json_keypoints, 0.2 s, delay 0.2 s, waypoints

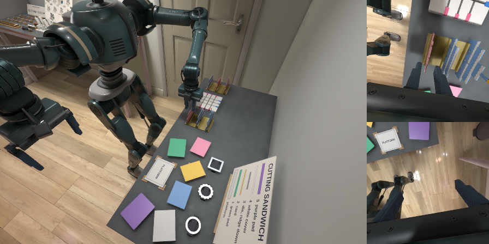R 281 -506 1131, 0 0 -100, 0 -100 0, 110. L 441 3 904, 1 0 -100, 100 1 1, 26. Base. Camera 683 -596 1513, -28 60 -75, 90 43 0
{"right": {"points": [281.1, -505.7, 1251.3, 281.1, -440.7, 1131.3, 281.1, -570.7, 1131.3]}, "left": {"points": [439.9, 3.3, 1024.4, 464.1, 3.1, 904.6, 417.7, 2.7, 904.2]}, "base": [0.0, 0.0, 0.000]}

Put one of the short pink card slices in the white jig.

{"right": {"points": [281.1, -505.6, 1251.2, 281.1, -440.6, 1131.2, 281.1, -570.6, 1131.2]}, "left": {"points": [440.4, 3.8, 997.8, 456.8, 3.4, 877.9, 425.8, 3.5, 877.7]}, "base": [0.7, -0.6, 0.000]}
